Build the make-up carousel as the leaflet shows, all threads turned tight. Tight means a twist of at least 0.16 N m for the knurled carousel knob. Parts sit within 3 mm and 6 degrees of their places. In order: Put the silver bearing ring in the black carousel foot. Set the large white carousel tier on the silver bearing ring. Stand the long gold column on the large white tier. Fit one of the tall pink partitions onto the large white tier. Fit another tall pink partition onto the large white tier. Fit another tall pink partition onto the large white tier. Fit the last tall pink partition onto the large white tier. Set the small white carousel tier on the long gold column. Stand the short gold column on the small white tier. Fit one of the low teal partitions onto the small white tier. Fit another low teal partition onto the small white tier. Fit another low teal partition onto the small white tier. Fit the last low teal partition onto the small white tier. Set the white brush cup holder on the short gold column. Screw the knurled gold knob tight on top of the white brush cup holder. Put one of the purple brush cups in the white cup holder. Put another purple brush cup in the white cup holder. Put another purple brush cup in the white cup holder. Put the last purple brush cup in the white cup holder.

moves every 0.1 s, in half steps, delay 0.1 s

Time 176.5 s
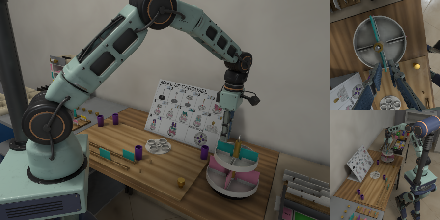C524 R558604440500600501448501414020e489495397

R405512519
R400524523
R400524523
R401524521
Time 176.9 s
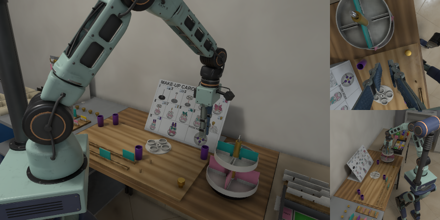C524 R537606444501600501448501414020e478488398

R401526521
R402526522
R402526522
R400526523
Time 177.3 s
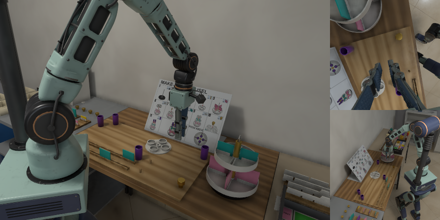C524 R515612449501600501448501415020e469484400

R400526523
R400526523
R401526521
R401526521
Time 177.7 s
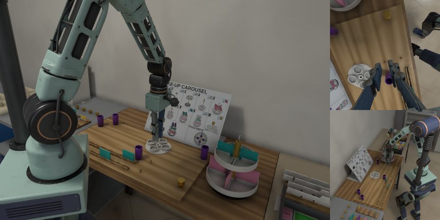C524 R493617453501600500448501415020e462482403

R400526523
R400526523
R399526522
R401526521
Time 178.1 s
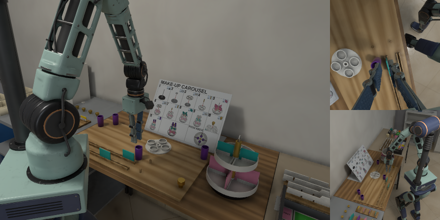C524 R471623458501600500448500415020e455482409

R401526521
R400526519
R409522515e475510532
R431516509
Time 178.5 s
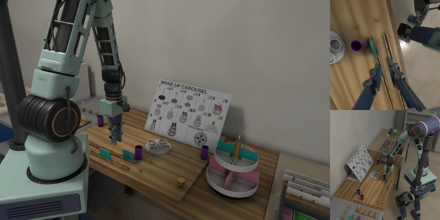C524 R450629462501600500448500415020e448484417

R458510505
R480506501
R496502500
hold
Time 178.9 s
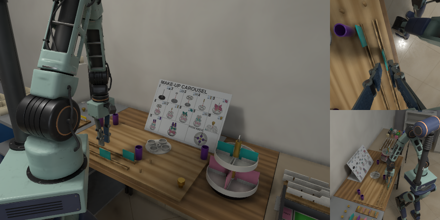C524 R441631462500600500448500415020e446485419

hold
R501526502500498500500
R501552502
R501560502
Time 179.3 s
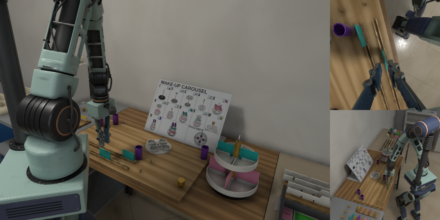C524 R442635463500600500449500414020e447488425

R500550500
R501528497
R500508500
hold
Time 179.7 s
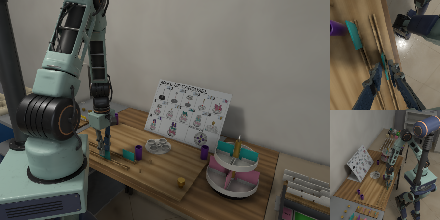C524 R442643463500600500449500414020e446492431

hold
R500498500500500500480
hold
hold
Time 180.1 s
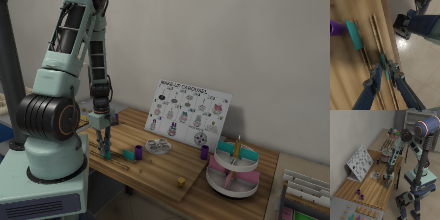C524 R442643463500600500449500414011e446492431

hold
hold
hold
R500496500
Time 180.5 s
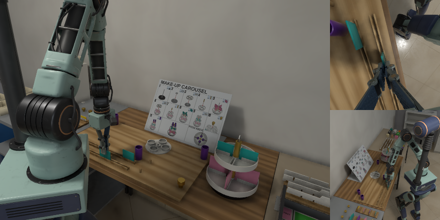C524 R442643463500600500449500414003e446492431

R500476500
R504454500
R524446500500492500500
R547450497498484501500
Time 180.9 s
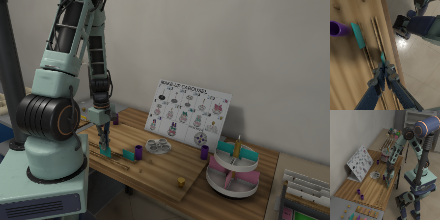C524 R444635463501600500451501413003e447487423

R572454497498476501500
R590454497500472500500
R594456497500470500500
R594454497500468500500
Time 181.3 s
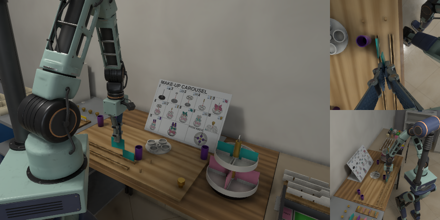C524 R462625462500600500469500405003e456483412

R592456498499470498500
R594456497499470498500
R598458497499468498500e534500468
R598460497500468500500
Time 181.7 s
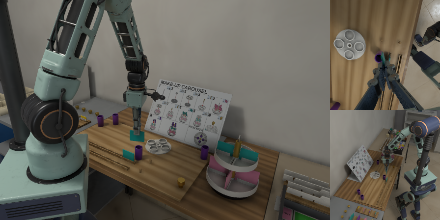C524 R483615462500600500492500400003e462482404

R597464498500468500500
R598466500499468498500
R598468500499470498500
R602470500499468498500
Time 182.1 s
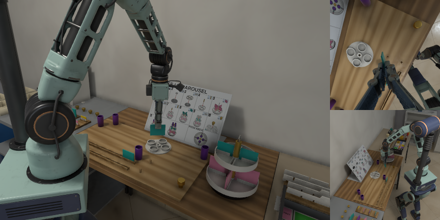C524 R504607462500600500516500401003e470484400

R601474503502468499500
R601478503502470499500
R602480500499468498500
R602484495499468498500
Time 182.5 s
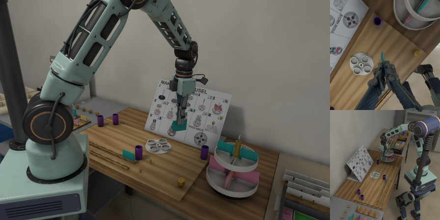C524 R526602462500600501539501408003e481490399

R604488490499468498500
R600494483502468499500
R600498477502468499500
R600504472501468497500
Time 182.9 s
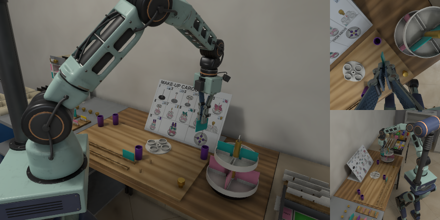C524 R549600459499600501560502420003e493499398

R601510465499468498500e555554485
R596514459499468498500
R591518454502468499500
R583518456502470499500
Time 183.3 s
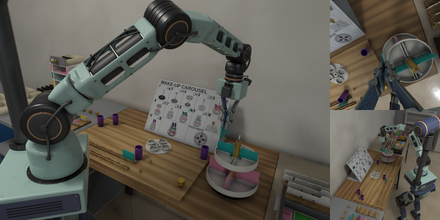C524 R570603450499600502578502437003e505511395

R567516464499476498500
R546512476499484498500
R522506490
R507502497
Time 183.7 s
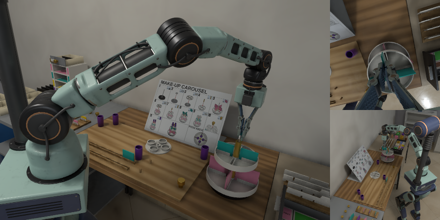C524 R581605445499600502585502448003e510520395

R500500500499500498500
hold
R498500501
R494504492
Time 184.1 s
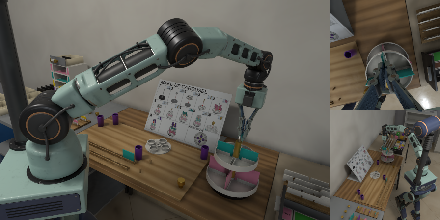C524 R581605445500600501585501448003e510519395

R490512485
R492518488
R497522495
R501520502
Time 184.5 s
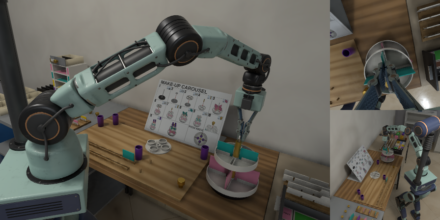C524 R579609442500600501585501448003e510518393

R502516504
R501516502
R499520498
R499514498
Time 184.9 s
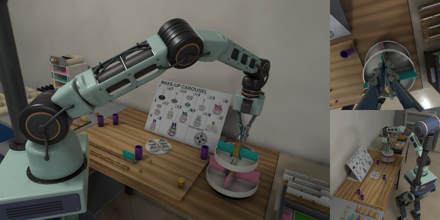C524 R580613443500600501585501448003e511520393

hold
hold
hold
hold
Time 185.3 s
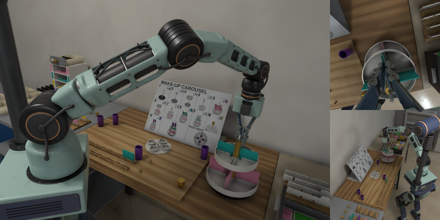C524 R580613443500600501585501448003e511520393

hold
hold
hold
hold
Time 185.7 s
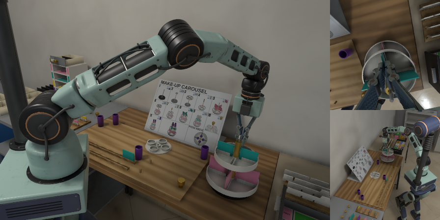C524 R580613443500600501585501448003e511520393

hold
hold
hold
hold
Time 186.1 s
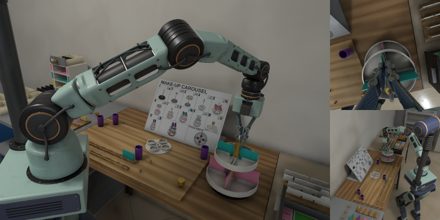C524 R580613443500600501585501448003e511520393

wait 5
R500502500500500500514
hold
hold
hold
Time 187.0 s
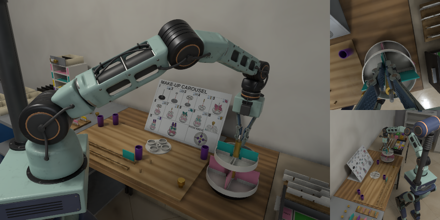C524 R580614443500600501585501448018e511520393

R500498500
R500478500
R500452500500502500500
R496424497500514500500
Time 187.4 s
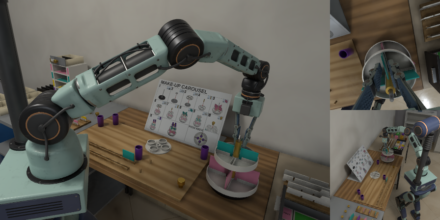C524 R580610443500600501585501448020e510518393

R492410497500526500500
R472426502500534500500
R443464512500536500500
R421500520500536500500
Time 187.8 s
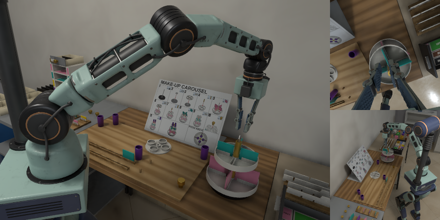C524 R575595443500600502573501432020e502507392

R405520523500536500500e454446496
R397530525498536501500
R398530527499534503500
R398530527501534502500
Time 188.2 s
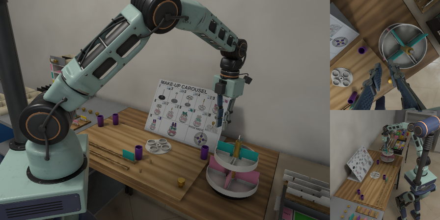C524 R554599448501600501552500414020e492496393

R399532526500536500500
R398532527500536500500
R398530527501534502500
R399530526501534502500
